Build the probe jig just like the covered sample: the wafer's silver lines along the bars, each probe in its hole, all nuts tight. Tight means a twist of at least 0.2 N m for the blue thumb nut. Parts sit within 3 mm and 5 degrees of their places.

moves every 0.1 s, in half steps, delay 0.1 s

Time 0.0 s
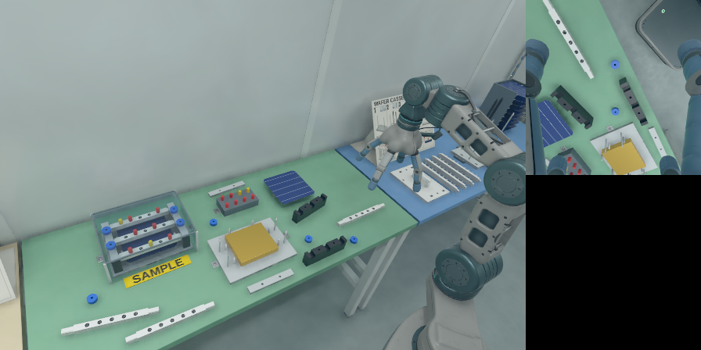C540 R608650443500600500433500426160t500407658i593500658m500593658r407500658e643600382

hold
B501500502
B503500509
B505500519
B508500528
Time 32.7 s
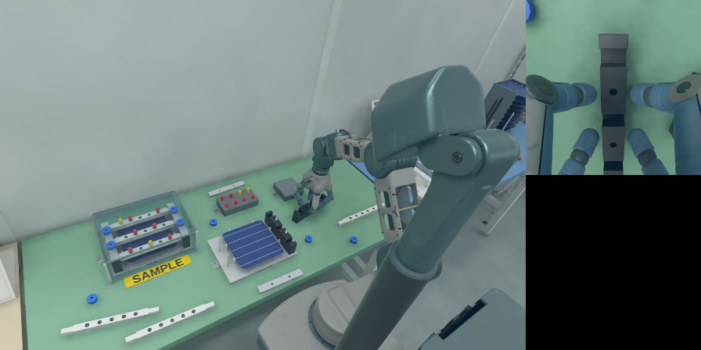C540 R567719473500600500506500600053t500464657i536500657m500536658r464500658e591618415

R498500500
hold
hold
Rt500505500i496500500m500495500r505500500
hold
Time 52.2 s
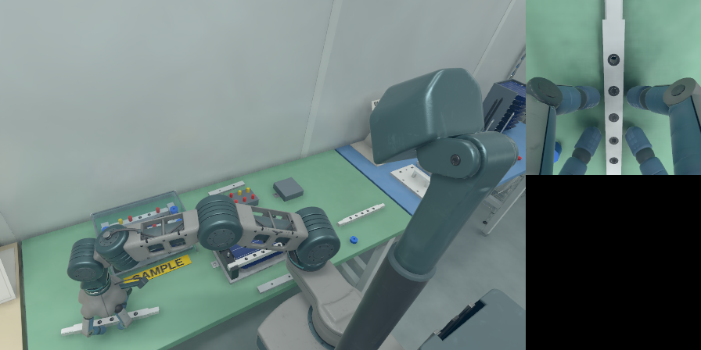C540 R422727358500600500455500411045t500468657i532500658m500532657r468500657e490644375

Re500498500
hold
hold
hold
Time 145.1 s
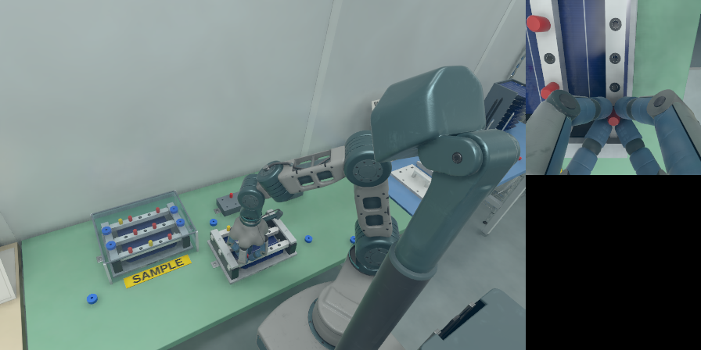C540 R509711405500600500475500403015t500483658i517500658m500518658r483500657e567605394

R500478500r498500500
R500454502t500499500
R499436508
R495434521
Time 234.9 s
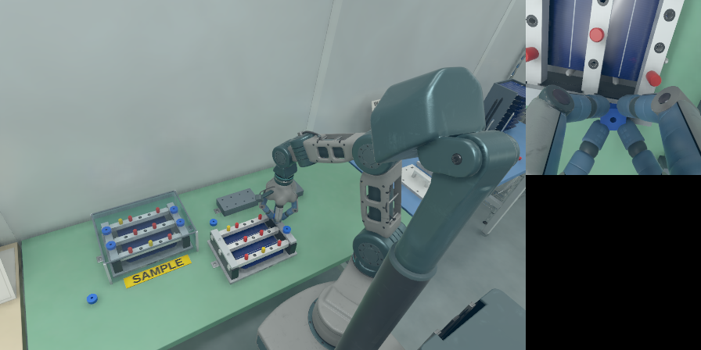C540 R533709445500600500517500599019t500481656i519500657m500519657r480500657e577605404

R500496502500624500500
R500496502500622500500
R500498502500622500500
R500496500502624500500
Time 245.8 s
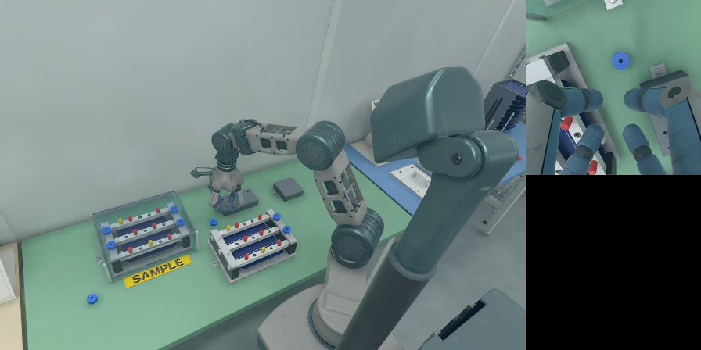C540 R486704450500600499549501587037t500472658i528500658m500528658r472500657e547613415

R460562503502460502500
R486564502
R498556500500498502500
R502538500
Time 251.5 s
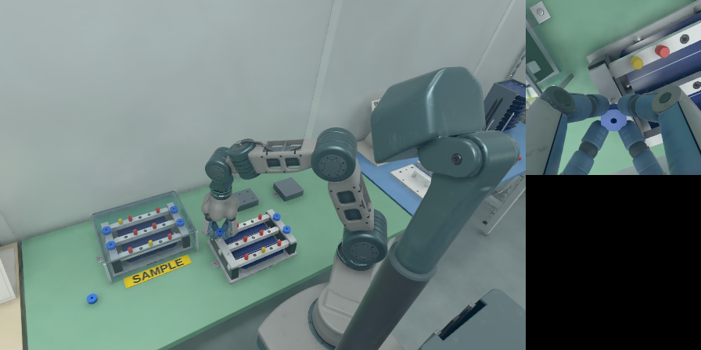C540 R487704419500600500577500437021t500481657i520500657m500521658r479500657e551610402

hold
hold
hold
hold
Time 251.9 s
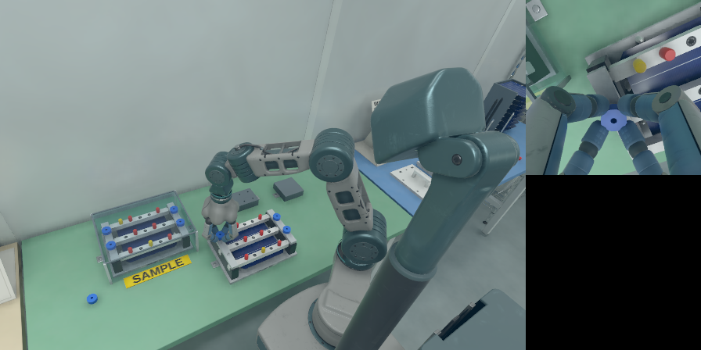C540 R487706419500600500578500437021t500481657i520500657m500521658r479500657e551610402

R500500500500492500500
R500502500500486500500
R498502500500482500500
R498502500500482500500
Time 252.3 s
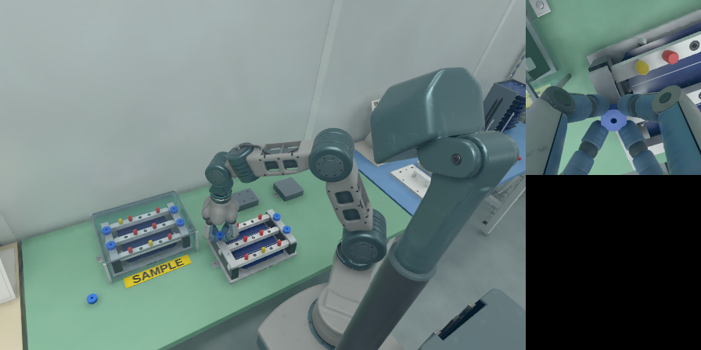C540 R487706419500600500582500442021t500481657i520500657m500521658r479500657e551610402

R500502500500482500500
R500504502500482500500
R500508502500486500500
R500512500500492500500t500506498i492501497m499489495r509501496
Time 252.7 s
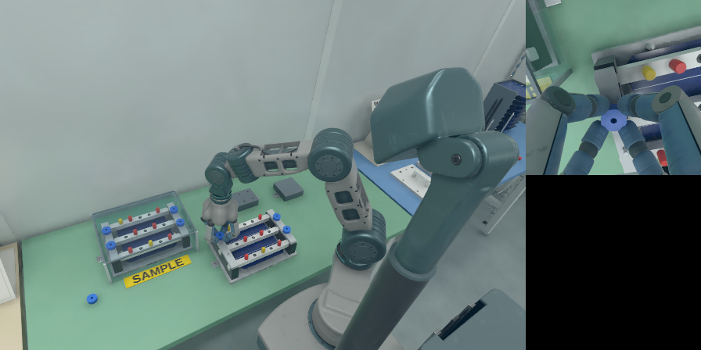C540 R487707419500600500589500453021t500481657i520500657m500521658r479500657e550610402

R500510500500496500500
hold
hold
R498502500500550500500
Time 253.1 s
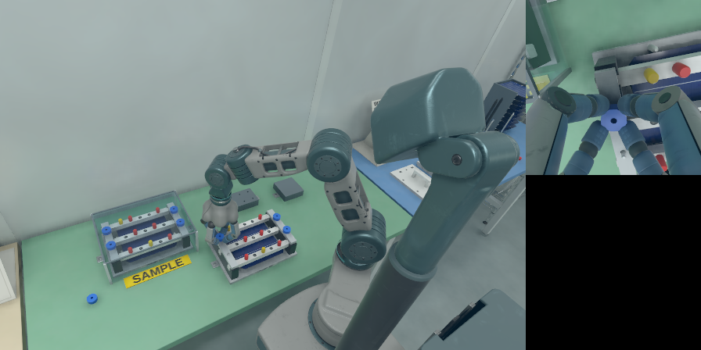C540 R487708419500600500590500456021t500481658i520500657m500521658r479500657e550611403

R498500500500600500500
R498500500500622500500
R498502500500624500500
R498502500500626500500e504506498
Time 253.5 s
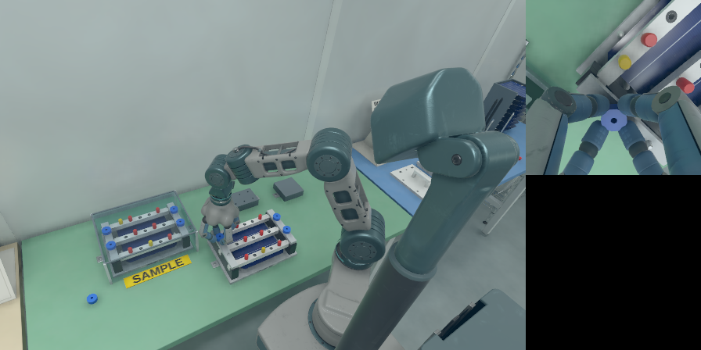C540 R487708419500600500543500410021t500481658i520500658m500521658r479500657e550610403

R498500500500626500500
R498500500500626502500
R496502500500624500500
R496500500500624500500i491501496m499489495r509501496
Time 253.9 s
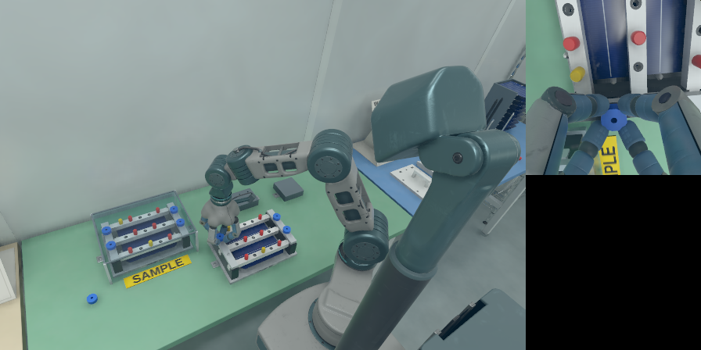C540 R487708419500600500455500411021t500481658i520500658m500521658r480500657e550611402

R496500502500624500500
R496500502500624502500e502506500
R496500502500624502500
R496500502500624502500
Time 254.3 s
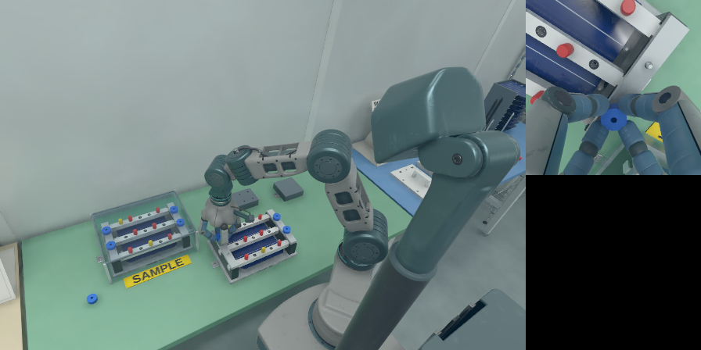C540 R487708419500600500402500479021t500481658i520500658m500521657r480500657e550611402

R496500502500624500500
R496500502500626500500
R496500502500626502500e500504500
R498500502500624502500
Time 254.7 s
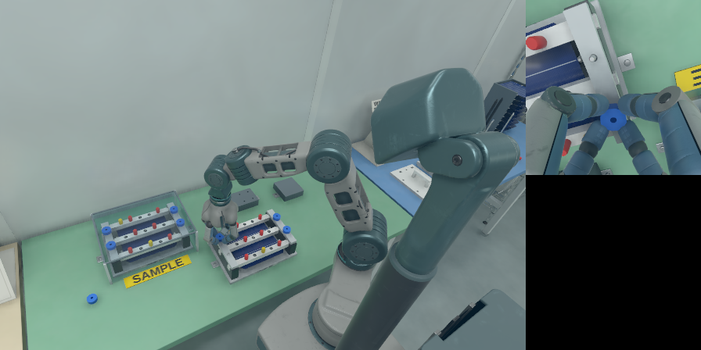C540 R487708419501600500430500572021t500480658i520500658m500520657r480500657e550612402

R498500502500624502500
R499500504500624500500
R498500502500624500500e500508500
R498500502500624500500
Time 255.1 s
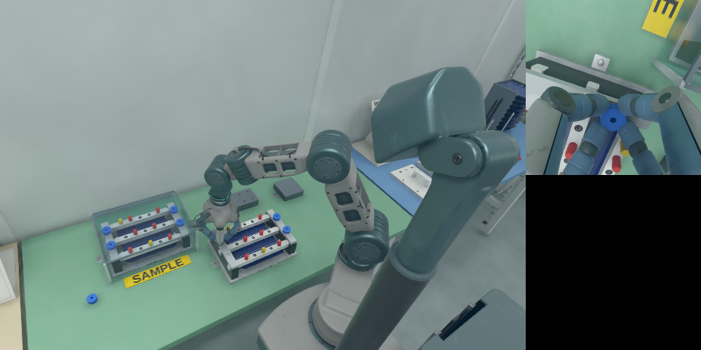C540 R487708419501600500501500600021t500480658i520500657m500520657r479500657e550612402

R498500502502626502500
R498500502502626500500
R498500502500624500500
R498500502500624500500e502504500
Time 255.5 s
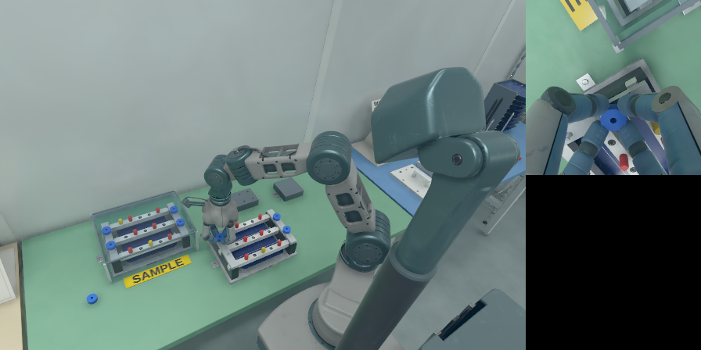C540 R487708419501600500579500561021t500481658i519500657m500521657r479500657e550612402

R500500502500616502500
R500500502500574502500
R498500502500528500500
hold
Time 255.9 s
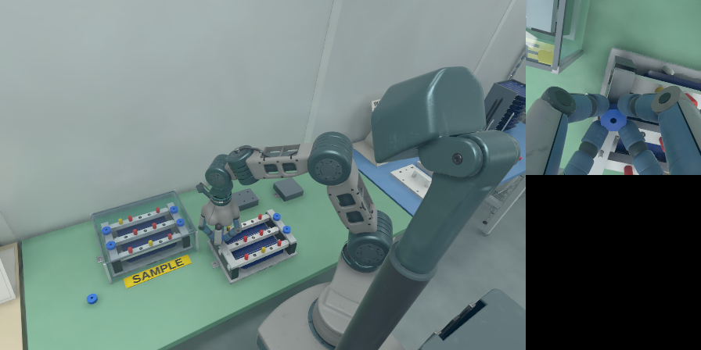C540 R487708419500600499600500498021t500481658i519500657m500521657r479500657e550613402

hold
Rt500505498i494500497m499492496r507500497
R500500500500490500500t500502499i498500499m500497499r502500499
R500498500500448500500t500499500i501500500m500501500r499500500
R500496500500404500500t500497500i503500500m500503500r497500500
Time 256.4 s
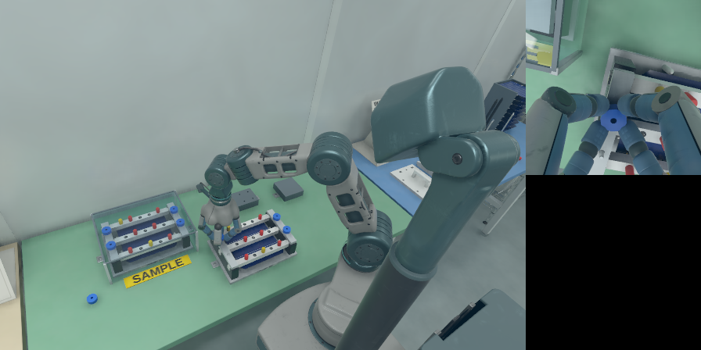C540 R487708419500600500600500500022t500481658i520500657m500521658r479500657e550613402

R500496498500380500500t500495500i505500500m500505500r495500500e502502498
R500498498500376500500t500493500i506500500m500506500r494500500
R502500500500376500500t500495500m500504500r497500500
R500500502500376500500m500501500
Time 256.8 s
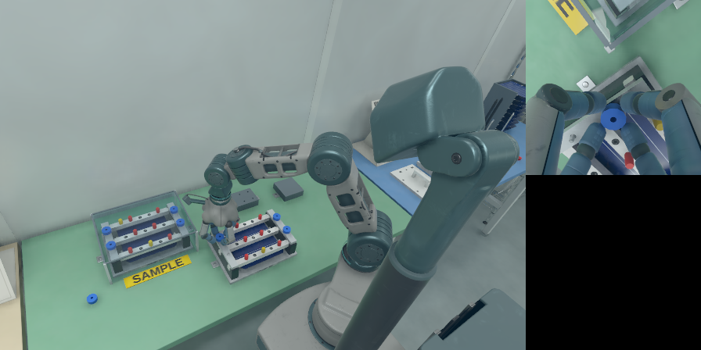C540 R487708419500600500562500578033t500474658i525500658m500527658r473500657e550612402

R500500500500376500500r501500500
R500500498500378500500t500501500
R500500500500378500500
R500500500500376500500e504506498
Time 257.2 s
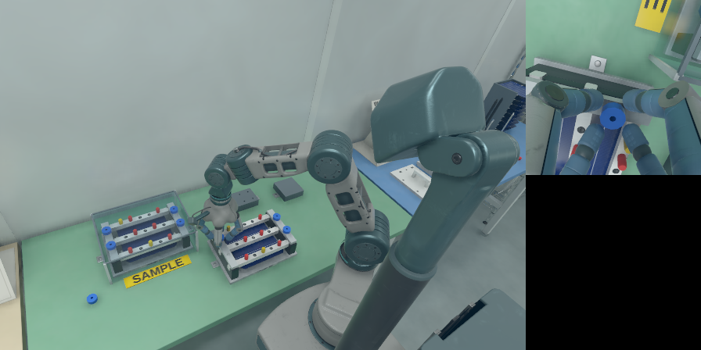C540 R487708419500600500489500599035t500473658i527500658m500527658r473500657e550612402

R500500500500376500500
R502500500500378500500
R498500500500378500500
R500500500500376500500
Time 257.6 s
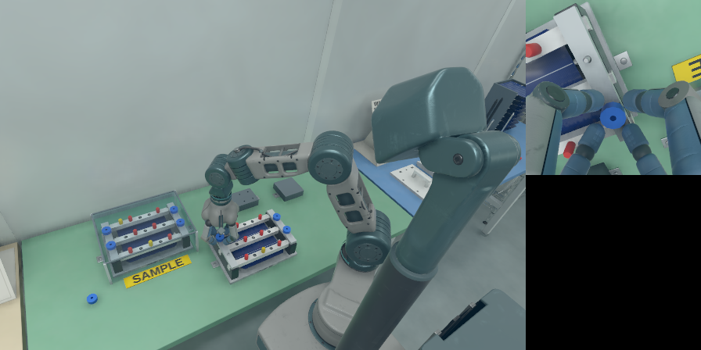C540 R487708419500600500415500553034t500474658i527500658m500527658r474500657e550612402

R500500500500376500500
R500500500502378500500
R500500500502378500500
R500498500500376500500e500502500
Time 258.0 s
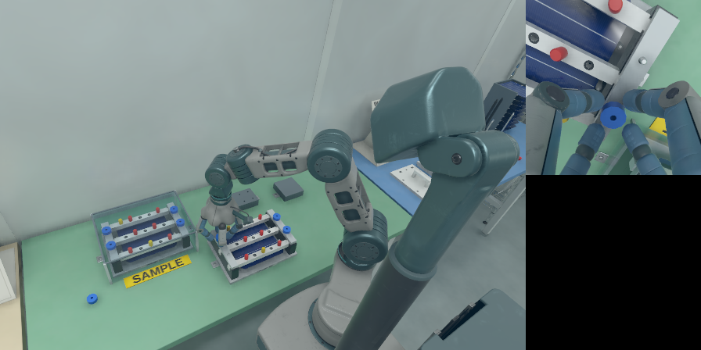C540 R487708419500600500406500467034t500474658i527500658m500527658r474500657e550611402

R500500500500376500500
R500500500500378500500
R500502498502378500500
R500502500500376500500
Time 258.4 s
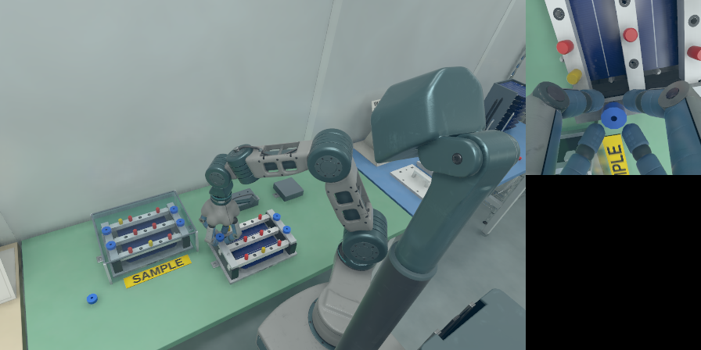C540 R487708419500600500467500406034t500474658i527500658m500527658r474500657e550611403

R500500500500376500500
R500500500500376500500e504506498
R500500500500378500500
R502500500500386500500
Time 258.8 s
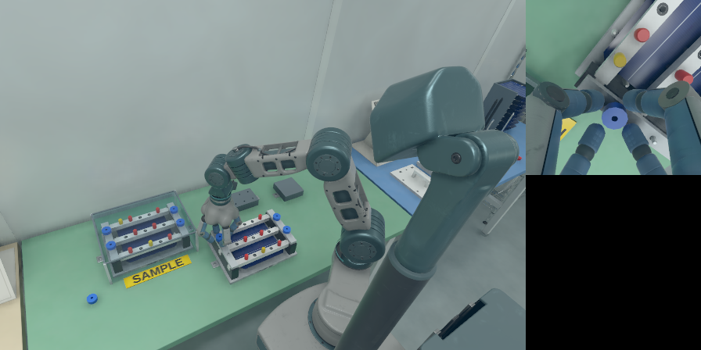C540 R487708419500600500563500422034t500474658i527500658m500527658r474500657e550611403

R500502500500426500500
hold
R500498500500496502500
hold
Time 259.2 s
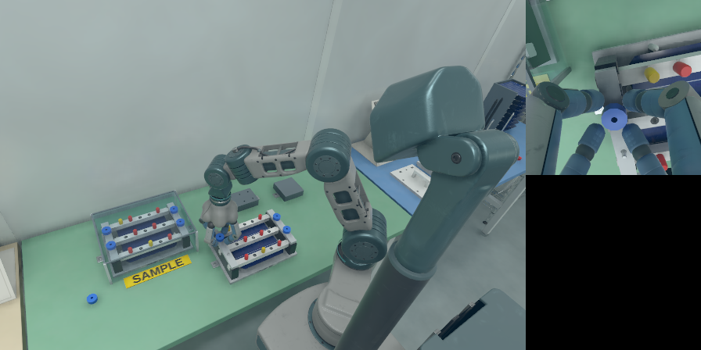C540 R487708419500600500590499456034t500474658i527500658m500527658r474500657e549611403

hold
R500500500t500506500i495500500m500494500r510500500
hold
Rt500506500i495500500m500494500r505500500
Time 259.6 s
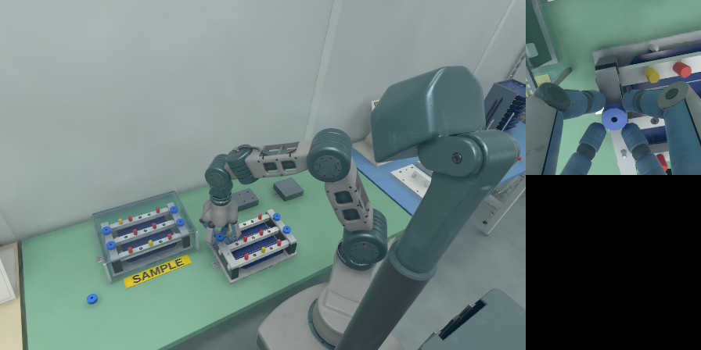C540 R487708419500600500590500456029t500477658i525500658m500524658r478500658e550611403

Rt500505500i495500500m500494500
Rt500502499i495500499m500499499
Rt500505497i494500497m500493496r508500496
Rt500512493i484500491m500482490r520500490
Rt500515492i480500489m500478488r523500488
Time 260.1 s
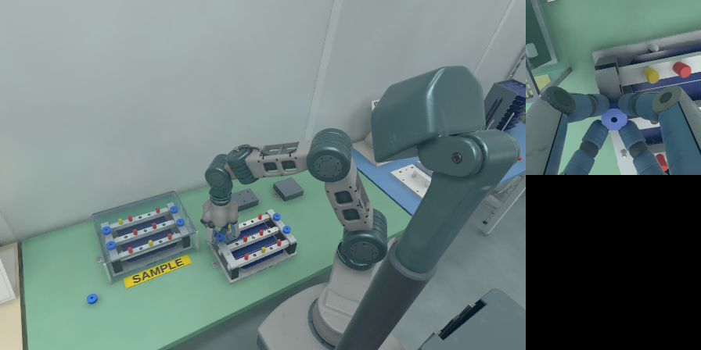C540 R487708419500600500590500456021t500481657i520500657m500521657r480500657e550611403

Rt500515492i479500488m500477487r524500487
R500500500i479500488m500477487
R500500500500526500500
R500500500500574500500
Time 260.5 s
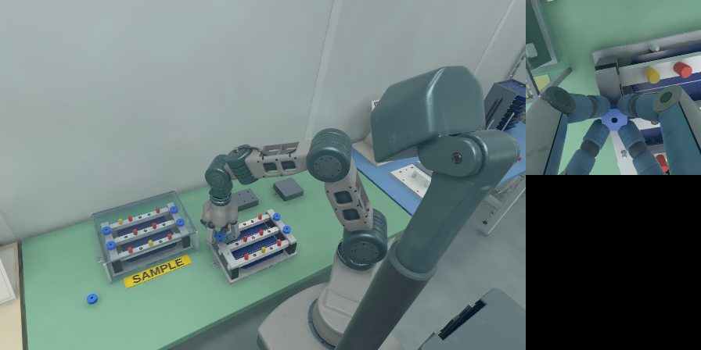C540 R487708419500600500587500450019t500482657i520500657m500520657r482500657e550611403

R500500500500610500500t500516492i477500487m500475487r525500486
R500500500500622500500t500518490i474500484m500472484r528500483
R500500500500624498500t500520489i471500482m500470482r531500481
R500500500500624498500i470500481m500468480r532500479e504506498
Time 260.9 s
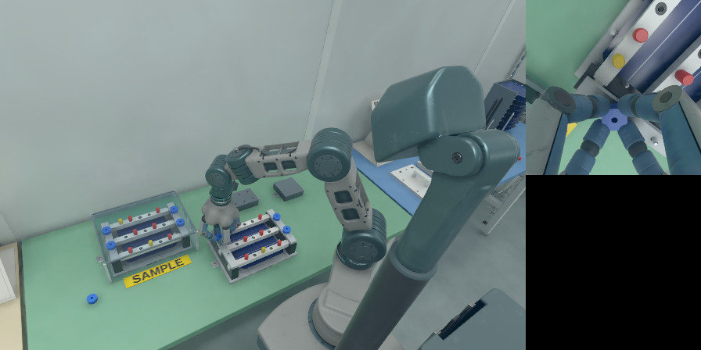C540 R487708419499600500532500405019t500482657i520500657m500520657r482500657e550610403

R500500498500624500500r532500480
R500500498500624500500
R500500498500622500500
R500500498500622500500
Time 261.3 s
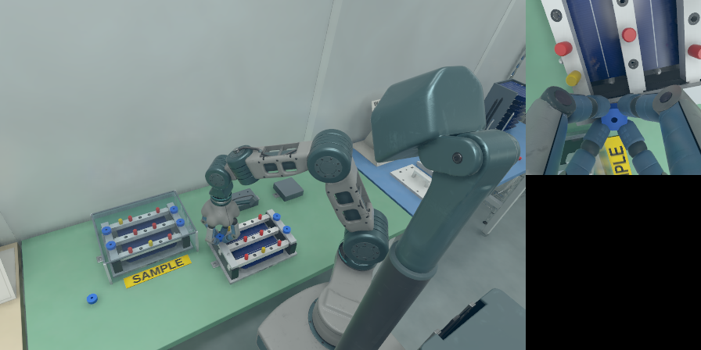C540 R487708419500600500445500416018t500482657i520500657m500519657r482500657e550611402

R498500498500624500500
R498500498498624500500e502506500
R498500498500622500500
R498500498500622500500
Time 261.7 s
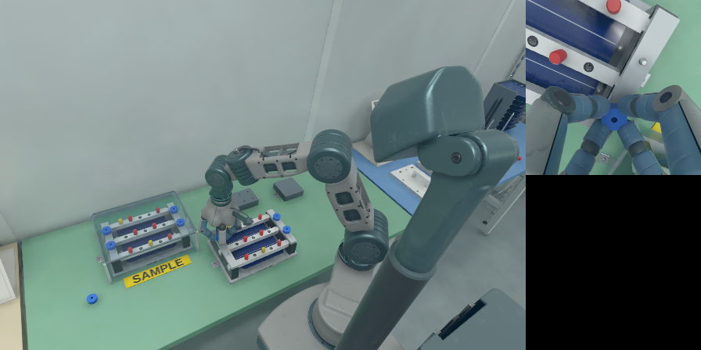C540 R487708419500600500400500491018t500482657i519500657m500519657r482500657e550611402

R496500500500624500500
R498500500500624502500
R498500500500622502500
R496500500498622502500e500508502
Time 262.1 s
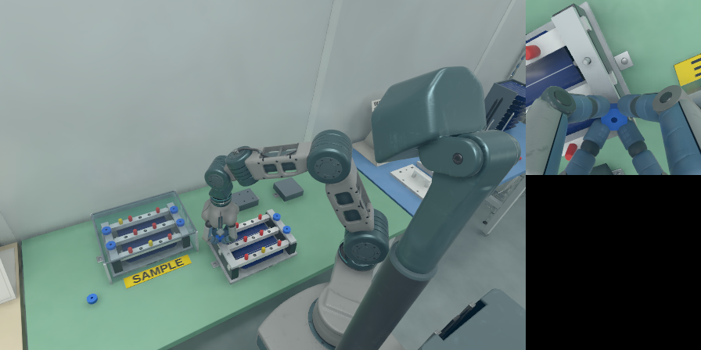C540 R487708419500600501431500572018t500482657i519500657m500519657r482500657e550611402

R496500500498624500500
R498500500500624500500
R496500502500624500500
R498500502500624502500
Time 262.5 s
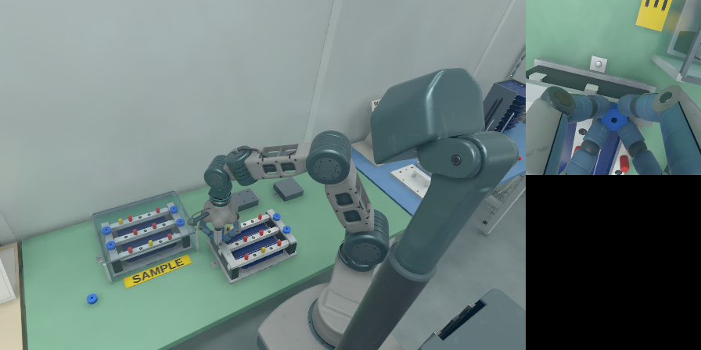C540 R487708418501600500513500599018t500482657i519500657m500520657r482500657e550612402

R498500502500624502500e504506500
R498498502500624502500
R498498502500624500500
R498500502500624500500
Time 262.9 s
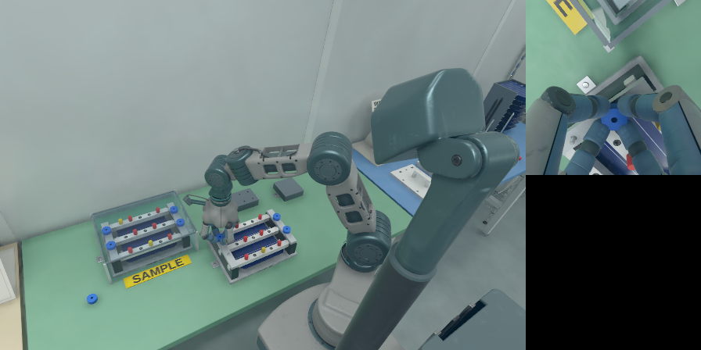C540 R487708418500600499586500552018t500482657i519500657m500520657r482500657e550613402

R500500502502600500500
R500498502502556500500
R500498502500522500500
hold
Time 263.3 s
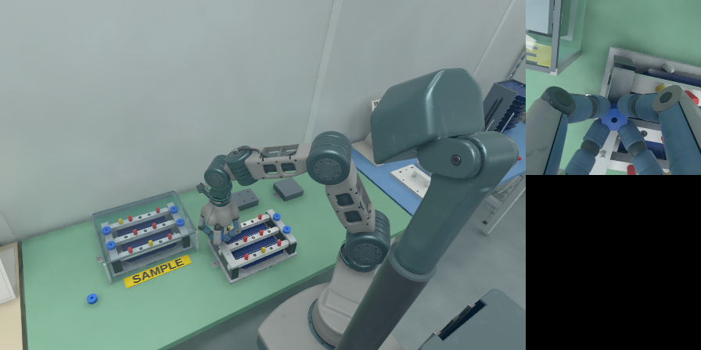C540 R487709418500600500600500496018t500482657i519500657m500520657r482500657e550612402

hold
Rt500515492i477500486m499476486r525500485
R500498502500490500500t500505498i492500496m500491496r509500496
R500496502500450500500t500499500i501500500m500501500r499500500e506504497
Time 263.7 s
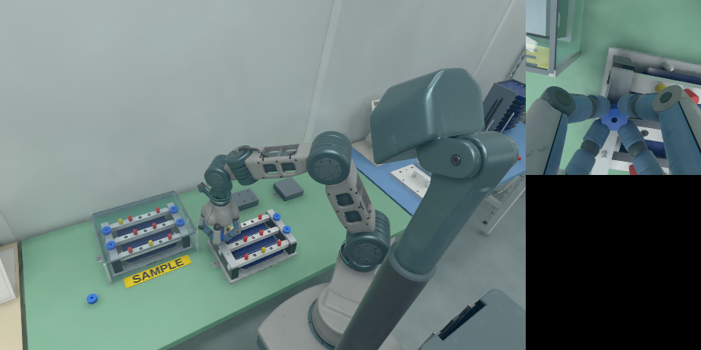C540 R487708419500600499600500497019t500482657i520500657m500520657r481500657e550612402

R500494502500404500500t500497500i503500500m500503500r497500500
R500494502500380502500t500495500i505500500m500505500r496500500
R498498502500376500500t500494500i506500500m500506500r494500499
R500500500500376500500t500495500i504500500r495500499
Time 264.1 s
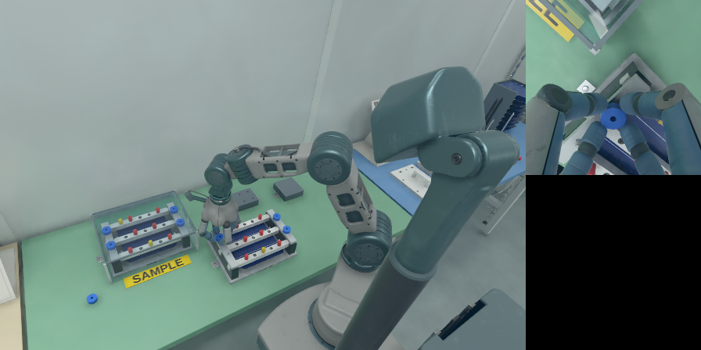C540 R487708419500600500581500559028t500477657i523500657m500524657r476500658e550613402

R500500498500376500500m500501500
R500500500500376500500r499500500
R500500500500376500500e504504498
R500500500500376500500r501500500
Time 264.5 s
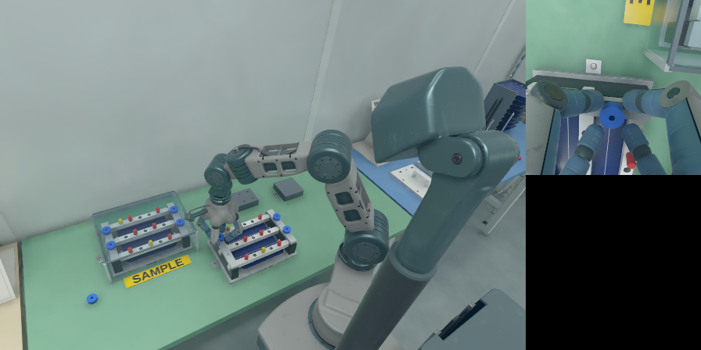C540 R487708419500600500493500600034t500473657i526500657m500526657r473500657e550612402

R502500500500378500500
R498500500500378500500
R500500500500378500500
R502500500500376500500
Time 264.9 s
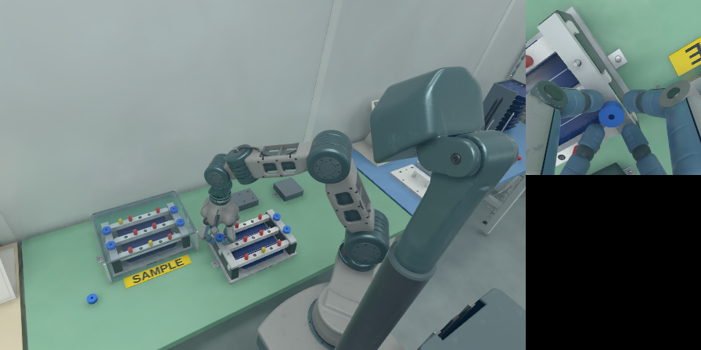C540 R487708419500600500425500566034t500473657i526500657m500526657r473500657e550612402

R500500500500376500500
R500500500500376500500e498504500
R500500498500378500500
R502500498502378500500
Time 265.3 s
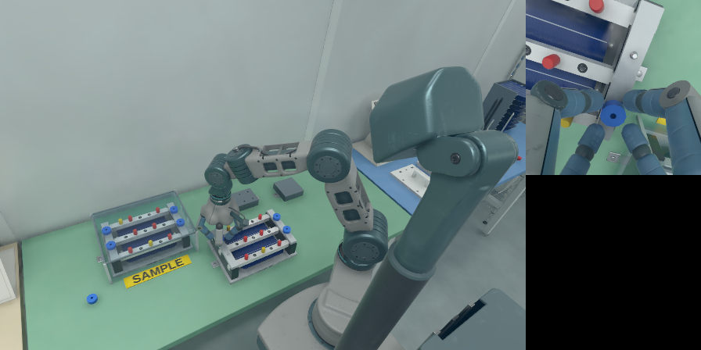C540 R487708419500600500404500471034t500473657i526500657m500526657r473500657e550611402

R498500500502376500500
R500500502500376500500
R500500500500378500500
R500500500500378500500e504506498
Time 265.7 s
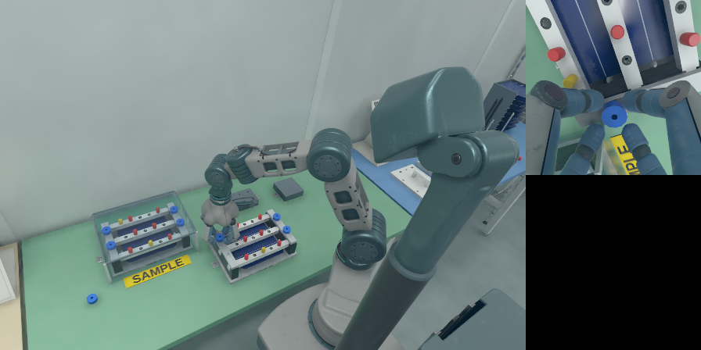C540 R487708419500600500453500412034t500473657i526500657m500526657r473500657e550611403

R500500500500376500500
R502500500500376500500
R498502500500376500500
R498502500500378500500
